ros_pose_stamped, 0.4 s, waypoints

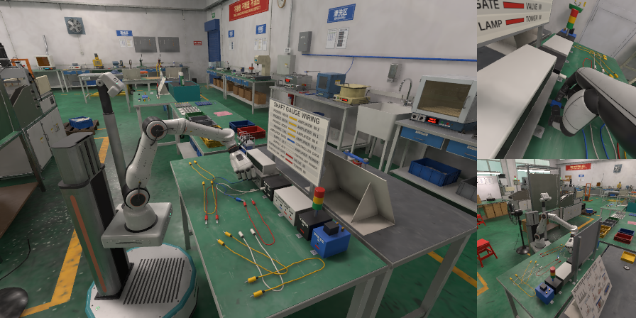R 667 166 853, 28 8 -96, 34 -94 2, 0, tips 25 52 154, 26 82 156, 9 64 89, -14 62 79, -31 59 72. Base. Camera 540 -1045 1554, 4 91 -42, 100 -4 0
pose: {position: {x: 0.6672, y: 0.1661, z: 0.8527}, orientation: {x: -0.974, y: -0.172, z: -0.148, w: 0.017}}
gripper: {position: 0.0001}
thumb: {thumb_x: 0.0251, thumb_y: 0.0519, thumb_z: 0.1539}
index: {index_x: 0.0258, index_y: 0.0824, index_z: 0.1561}
middle: {middle_x: 0.0091, middle_y: 0.0643, middle_z: 0.0887}
ring: {ring_x: -0.0140, ring_y: 0.0616, ring_z: 0.0793}
little: {little_x: -0.0310, little_y: 0.0591, little_z: 0.0723}
base: {forward: 0.0000, left: 0.0000, turn_left: 0.000}

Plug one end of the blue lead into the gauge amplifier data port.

pose: {position: {x: 0.6680, y: 0.1660, z: 0.8521}, orientation: {x: -0.974, y: -0.172, z: -0.148, w: 0.017}}
gripper: {position: 0.0000}
thumb: {thumb_x: 0.0266, thumb_y: 0.0590, thumb_z: 0.1509}
index: {index_x: 0.0271, index_y: 0.0756, index_z: 0.1530}
middle: {middle_x: 0.0091, middle_y: 0.0643, middle_z: 0.0886}
ring: {ring_x: -0.0144, ring_y: 0.0613, ring_z: 0.0794}
little: {little_x: -0.0304, little_y: 0.0591, little_z: 0.0724}
base: {forward: 0.0001, left: -0.0001, turn_left: 0.000}
